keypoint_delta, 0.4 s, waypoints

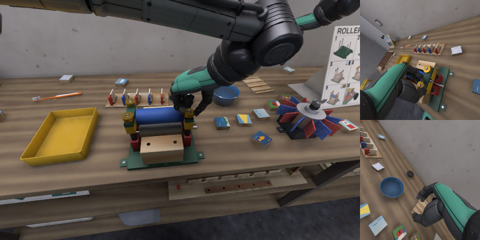R 326 203 499, -1 100 0, -53 -1 85, 38, tips 15 21 124, 24 73 126, 6 73 125, -10 40 66, -21 39 60. L 33 246 276, -1 100 -1, 83 1 -55, 13, tips 20 -35 123, 25 -61 124, 4 -65 125, -9 -40 60, -21 -39 55. Base. Head -7 36. Camera 394, 1 71 70, 100 -2 0

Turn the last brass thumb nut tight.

R498500500504499495499500503t500500500i500500500m500500500r500500500l500500500 L500498499478500501522500503t494480492i497509497m501515494r500499497l500499497 B500500500 E499500
